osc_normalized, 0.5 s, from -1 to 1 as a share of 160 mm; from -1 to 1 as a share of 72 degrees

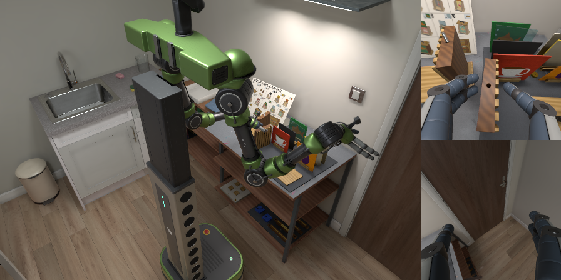R 472 -559 560, 71 -50 -50, -57 -82 0, 126, tips 0 -75 146, 12 74 147, -12 74 147. L 649 123 167, 76 -11 -65, -15 -99 0, 42, tips 0 30 145, 12 -29 147, -12 -29 147. Base. Camera -547 -916 1331, 46 63 -63, 79 -62 -4

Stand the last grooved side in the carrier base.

[0.000, 0.000, 0.000, 0.000, 0.000, 0.000, -1.00, 0.000, 0.000, 0.000, 0.000, 0.000, 0.000, 0.000, 0.000, 0.000, 0.001, 0.003, -0.080, 0.000, 0.000, 0.000, 0.32, 0.000, 0.000, 0.000, 0.000, 0.000, 0.000, 0.000, 0.000, 0.000, 0.000, 0.000, 0.000]
